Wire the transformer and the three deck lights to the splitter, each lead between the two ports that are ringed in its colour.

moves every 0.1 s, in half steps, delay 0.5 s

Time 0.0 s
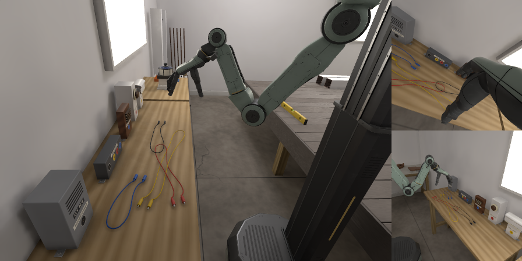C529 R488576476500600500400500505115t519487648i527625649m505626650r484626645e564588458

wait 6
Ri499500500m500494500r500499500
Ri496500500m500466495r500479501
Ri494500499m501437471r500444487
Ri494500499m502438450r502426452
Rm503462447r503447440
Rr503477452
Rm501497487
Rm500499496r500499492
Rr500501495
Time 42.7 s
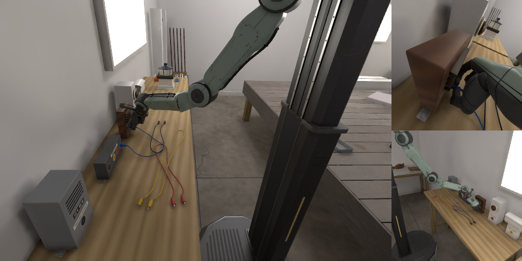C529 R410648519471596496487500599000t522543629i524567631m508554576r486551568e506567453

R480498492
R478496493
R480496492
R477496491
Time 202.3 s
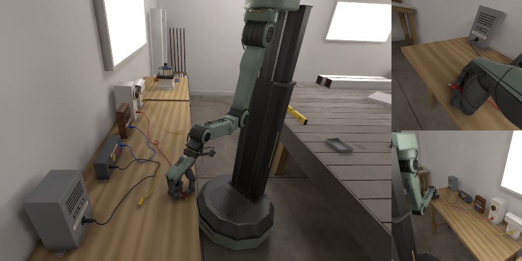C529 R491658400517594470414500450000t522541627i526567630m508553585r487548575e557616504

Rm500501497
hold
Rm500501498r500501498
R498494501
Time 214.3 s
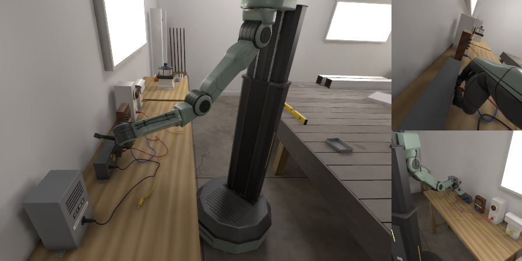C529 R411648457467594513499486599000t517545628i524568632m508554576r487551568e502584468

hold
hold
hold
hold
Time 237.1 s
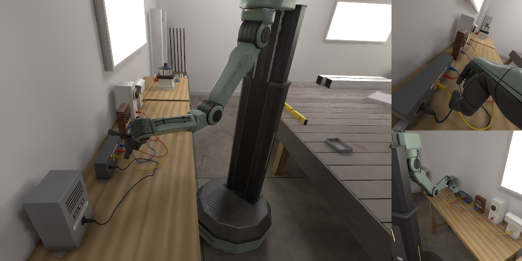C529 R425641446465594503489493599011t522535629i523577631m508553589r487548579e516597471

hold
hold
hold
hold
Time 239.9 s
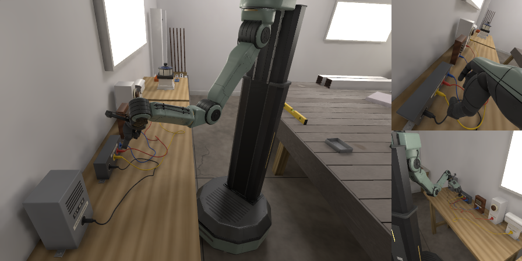C529 R425626445466594496489500599034t521520634i521593635m508553589r487548579e515596471

hold
hold
hold
hold
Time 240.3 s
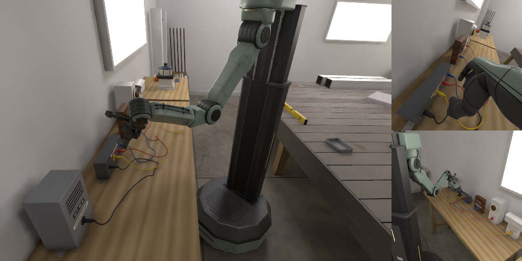C529 R425626445466594496489500599034t521520634i521593635m508553589r487548579e515596471

R513488501500488500500
R528476502500476500500
R543466507500468500500
R551458507500460500500
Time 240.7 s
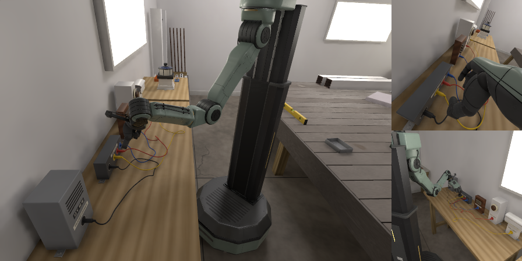C529 R425626445466594496489500599034t521520634i521593635m508553589r487548579e515596471

R555456506500454500500
R556456508500454500500
R555458506500456500500
R549460505500458500500
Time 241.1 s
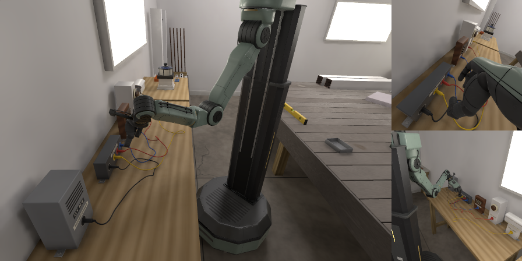C529 R429622446467594492477500597034t521520634i521593635m508553589r487548579e521601475

R541468503500466500500
R528476502500476500500
R514488500502488499500
R504496499
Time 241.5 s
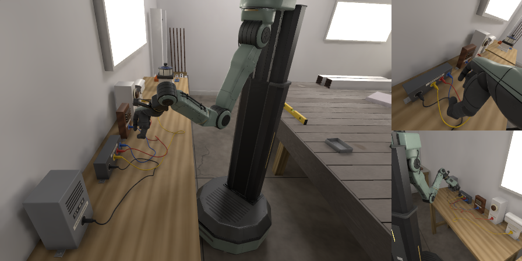C529 R441612447471594481446500584034t521520634i521593635m508553589r487548579e532608483

hold
hold
hold
hold
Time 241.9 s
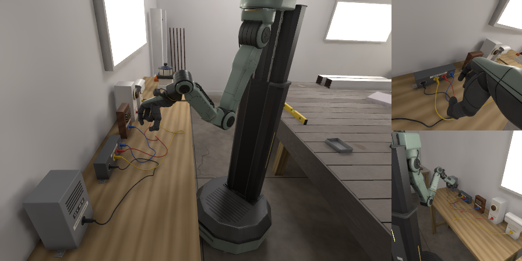C529 R449606447476594475428500569034t521520634i521593635m508553589r487548579e535611486

hold
hold
hold
hold
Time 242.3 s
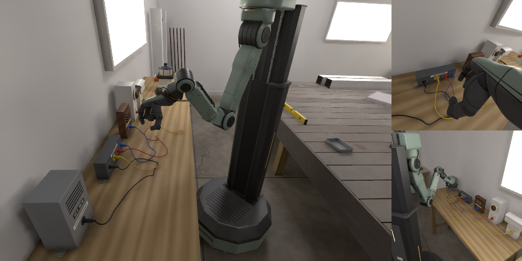C529 R450606447476594476428500569034t521520634i521593635m508553589r487548579e535610486

hold
hold
hold
hold
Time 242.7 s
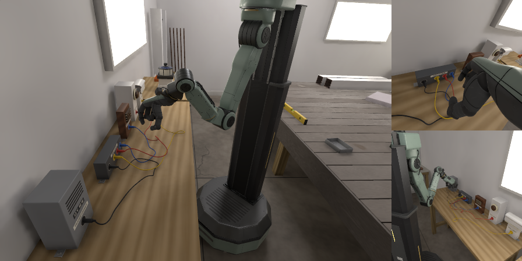C529 R450606447476594476428500569034t521520634i521593635m508553589r487548579e535610486

hold
hold
hold
hold
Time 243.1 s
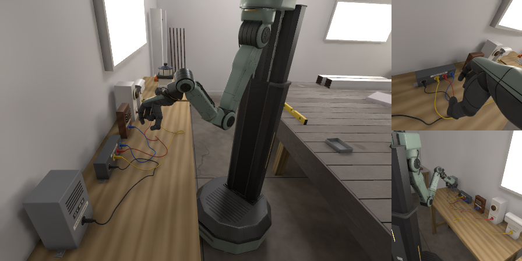C529 R450606447476594476428500569034t521520634i521593635m508553589r487548579e535610486

hold
hold
hold
hold
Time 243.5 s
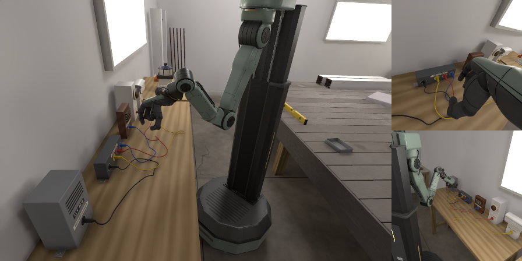C529 R450606447476594476428500569034t521520634i521593635m508553589r487548579e535610486

hold
hold
hold
hold
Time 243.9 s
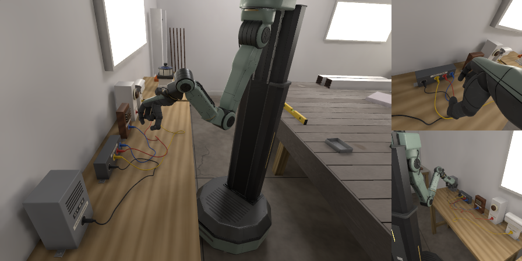C529 R450606447476594476428500569034t521520634i521593635m508553589r487548579e535610486

hold
hold
hold
hold
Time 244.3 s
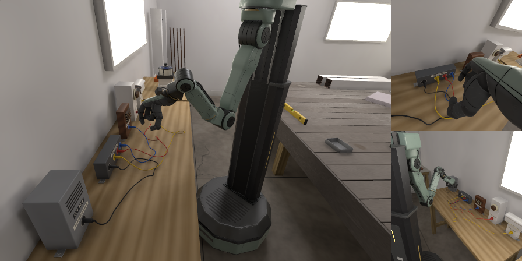C529 R450606447476594476428500569034t521520634i521593635m508553589r487548579e535610486

hold
hold
hold
hold
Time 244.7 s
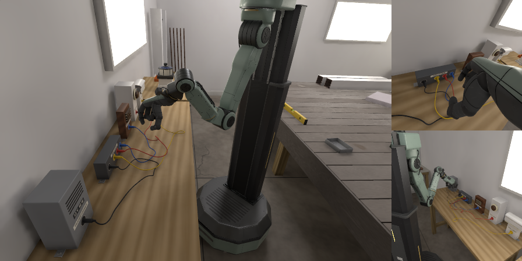C529 R450606447476594476428500569034t521520634i521593635m508553589r487548579e535610486

hold
hold
hold
hold
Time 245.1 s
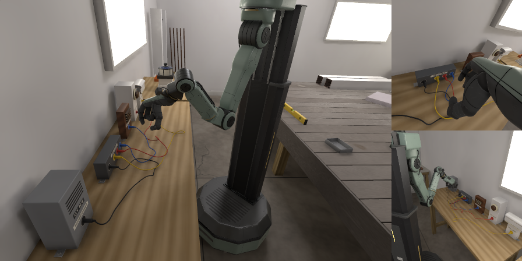C529 R450606447476594476428500569034t521520634i521593635m508553589r487548579e535610486

done
